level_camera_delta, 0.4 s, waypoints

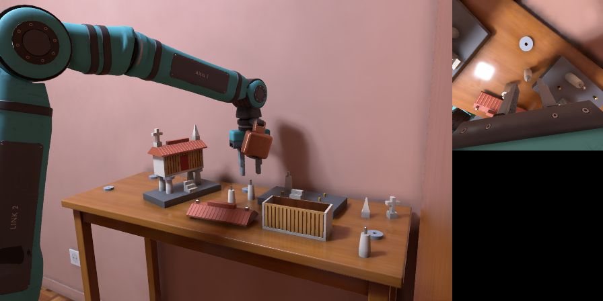R 62 260 971, 0 100 0, 97 0 26, 38. Camera 349, -1 20 98, 100 4 0

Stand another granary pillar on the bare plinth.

R501571500
